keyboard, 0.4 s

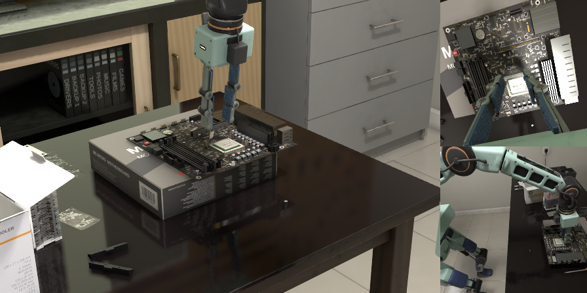R -15 534 1320, -9 99 13, 79 -1 61, 39. Camera 1416, -1 42 91, 100 2 0

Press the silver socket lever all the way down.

> d13 f21 s16 k6 l4
